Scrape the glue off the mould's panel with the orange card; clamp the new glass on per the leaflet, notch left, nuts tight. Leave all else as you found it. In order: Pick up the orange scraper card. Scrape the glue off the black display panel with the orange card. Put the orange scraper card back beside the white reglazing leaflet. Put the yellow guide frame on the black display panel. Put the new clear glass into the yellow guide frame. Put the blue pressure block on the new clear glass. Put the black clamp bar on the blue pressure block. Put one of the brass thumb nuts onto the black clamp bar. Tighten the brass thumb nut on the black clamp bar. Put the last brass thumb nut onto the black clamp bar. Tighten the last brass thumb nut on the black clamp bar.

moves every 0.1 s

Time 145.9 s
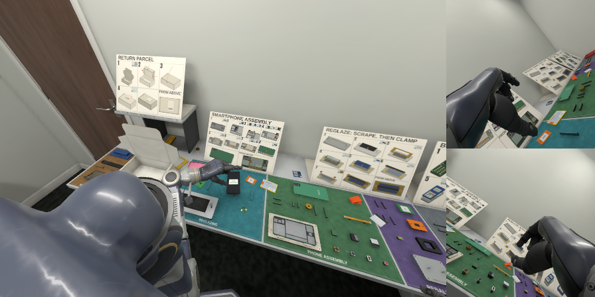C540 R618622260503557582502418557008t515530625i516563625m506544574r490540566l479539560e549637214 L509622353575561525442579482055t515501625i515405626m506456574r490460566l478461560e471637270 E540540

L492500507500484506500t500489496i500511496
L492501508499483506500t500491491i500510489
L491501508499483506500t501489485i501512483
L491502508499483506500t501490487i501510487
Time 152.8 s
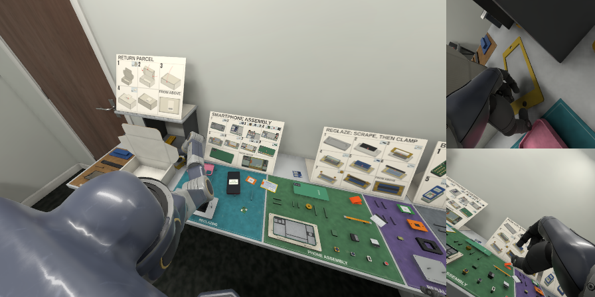C540 R618622260503557582502418557008t515530625i516563625m506544574r490540566l479539560e549637213 L437664410492598484588500453019t517477607i517429607m506457574r490460566l479461559e478613327 E540540

L500508499
L500507499
L500507499
L499504499
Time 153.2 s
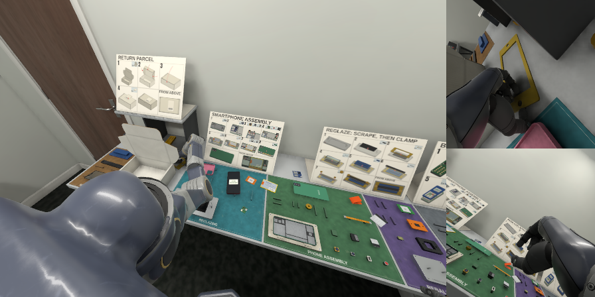C540 R618622260503557582502418557008t515530625i516563625m506544574r490540566l479539560e549637213 L437667410492598485588500453019t517477606i517430607m506457574r490460566l479461559e477613327 E540540

L500502498
hold
Li499499501
Lt501496500i500503501
Lt501491500i501507501
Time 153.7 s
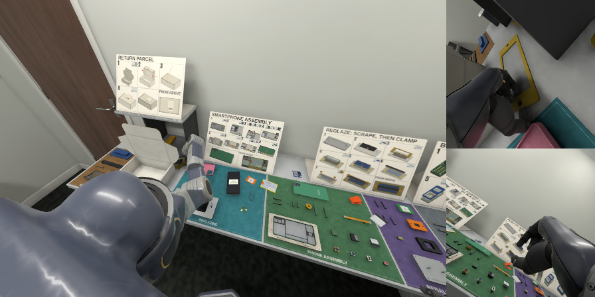C540 R618622260503557582502418557008t515530625i516563625m506544574r490540566l479539560e548637213 L437667410492599485588500453018t517476606i517430607m506457574r490460566l479461559e477613327 E540540

Lt500497499i500502500m500500499r500500499
Lt500497498i500503499m500500497r500500497l500500498
hold
Lt501496499i501504499m500500497r500500497l501500497
